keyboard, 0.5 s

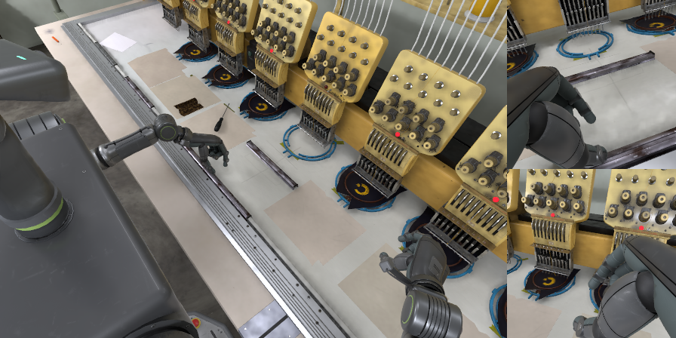R 339 721 366, -16 81 56, 77 -26 59, 27, tips 18 24 148, 18 87 149, 7 52 89, -12 48 79, -26 46 71. L -128 925 801, 29 91 -30, -79 5 -61, 21, tips 14 -28 150, 18 -81 149, 8 -52 88, -12 -48 78, -26 -47 71. Camera 975, 0 76 65, 100 0 0

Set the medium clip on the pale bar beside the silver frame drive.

R> a2 r1 x1 L> d93 r4 w28 k7 l3 x3 thumb 4 -4 -1
